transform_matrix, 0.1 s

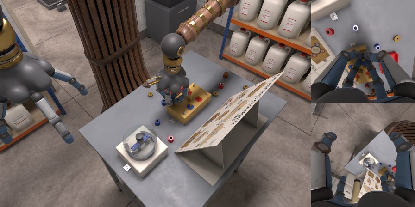R 412 -627 372, 0 0 -100, 10 99 0, 195, tips 0 -110 179, 109 0 179, 0 109 179, -109 0 179. L 507 -203 99, -1 1 -100, -94 -35 0, 13, tips 0 16 179, 17 0 179, 0 -17 179, -16 0 179. Base. Camera 868 -687 816, -43 46 -78, 76 65 -5
right matrix: -0.995 0.102 -0.001 0.412 0.102 0.995 0.000 -0.627 0.001 0.000 -1.000 0.372; gripper: 0.195; thumb: 0.000 -0.110 0.179; index: 0.109 0.000 0.179; middle: 0.000 0.109 0.179; ring: -0.109 0.000 0.179
left matrix: 0.347 -0.938 -0.006 0.507 -0.938 -0.347 0.006 -0.203 -0.007 0.004 -1.000 0.099; gripper: 0.013; thumb: 0.000 0.016 0.179; index: 0.017 0.000 0.179; middle: 0.000 -0.017 0.179; ring: -0.016 0.000 0.179
base: 0.000 0.000 0.000

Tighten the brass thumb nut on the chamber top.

right matrix: -0.995 0.102 -0.001 0.412 0.102 0.995 0.000 -0.628 0.001 0.000 -1.000 0.372
left matrix: 0.686 -0.727 -0.001 0.507 -0.727 -0.686 0.001 -0.203 -0.001 0.000 -1.000 0.098; index: 0.017 0.000 0.178; middle: 0.000 -0.016 0.179; ring: -0.017 0.000 0.179
